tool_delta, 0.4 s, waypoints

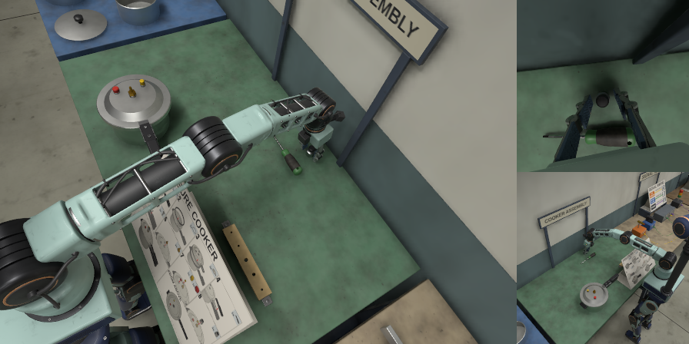R 272 883 603, 18 97 14, 62 0 -78, 49. Base. Camera 1767, 9 86 50, 99 -10 0

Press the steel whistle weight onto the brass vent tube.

R499500503500500500490 B500500500
